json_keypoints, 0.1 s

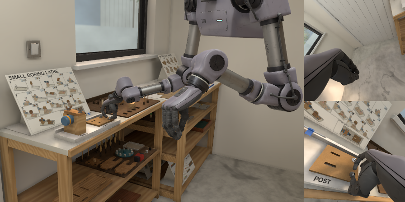R 415 -391 31, 0 -1 -100, 47 -88 1, 13, tips 15 26 108, 22 64 109, 5 44 66, -12 42 59, -27 39 53. L 345 322 213, -3 16 -99, -100 5 4, 0, tips 14 -41 124, 21 -51 125, 5 -50 125, -11 -51 122, -29 -52 109. Base. Camera 645 990 493, -31 -92 -25, -95 31 4
{"right": {"points": [415.7, -390.4, 151.1, 407.6, -376.7, 31.0, 423.1, -405.7, 31.2], "thumb": [15.3, 26.1, 108.0], "index": [22.4, 64.0, 109.5], "middle": [5.0, 43.9, 66.2], "ring": [-11.6, 41.7, 59.4], "little": [-27.4, 38.6, 53.4]}, "left": {"points": [348.8, 302.1, 331.1, 335.0, 322.1, 213.2, 355.0, 321.1, 212.4], "thumb": [14.1, -41.2, 123.9], "index": [20.7, -51.0, 125.2], "middle": [5.0, -50.2, 125.4], "ring": [-11.1, -50.8, 121.8], "little": [-29.1, -52.0, 109.4]}, "base": [0.0, 0.0, 0.000]}

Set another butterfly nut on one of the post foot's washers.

{"right": {"points": [416.6, -390.7, 171.1, 409.7, -379.2, 51.0, 422.9, -404.0, 51.2], "thumb": [16.3, 30.1, 107.0], "index": [22.4, 60.0, 107.5], "middle": [5.0, 43.9, 71.2], "ring": [-11.6, 40.7, 63.4], "little": [-27.4, 37.7, 57.4]}, "left": {"points": [348.8, 302.1, 331.1, 334.9, 322.1, 213.2, 355.2, 321.0, 212.4], "thumb": [14.2, -43.1, 122.4], "index": [20.7, -49.6, 124.5], "middle": [5.0, -49.4, 125.0], "ring": [-11.4, -50.7, 121.8]}}
